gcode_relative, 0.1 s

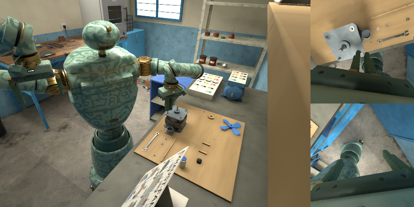R 318 -278 316, 0 0 -100, 0 -100 0, 110. L 400 228 147, 1 0 -100, -1 -100 0, 12. Base. Camera 946 -193 633, -71 44 -56, 51 86 3

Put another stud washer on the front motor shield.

T2 G91 G1 X-1.5 Y0.4 Z-0.4 A0.0 B0.0 C0.0 S9.4
